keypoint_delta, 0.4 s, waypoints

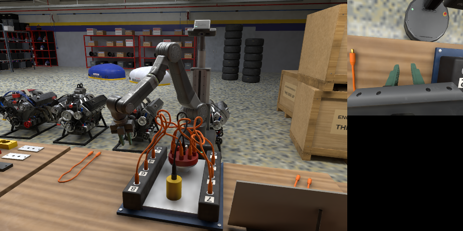R -238 479 1094, 12 97 20, 99 -11 -5, 28. Base. Camera 577, 0 29 96, 100 -1 0

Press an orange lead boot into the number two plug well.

R436526485495482556504485547 B500500500
